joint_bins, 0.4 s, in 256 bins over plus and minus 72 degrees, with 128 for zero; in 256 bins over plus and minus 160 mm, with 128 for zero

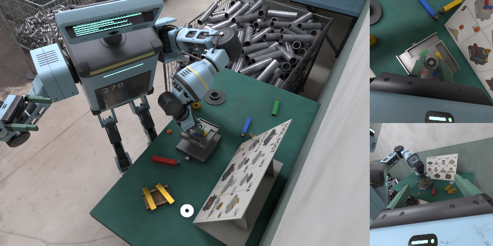R joints 18 45 64 137 -50 77 -19, 291 -330 354, 52 85 -7, 85 -53 1, 110. L joints 137 23 -118 116 -91 97 160, 445 193 124, 18 54 -82, 95 -30 1, 34. Torso joints 426. Base. Camera 1042 -206 1003, -56 31 -76, 49 87 -1

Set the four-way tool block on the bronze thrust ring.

128 128 128 128 128 128 128 255 126 127 127 128 126 127 129 55 128 128 128 128
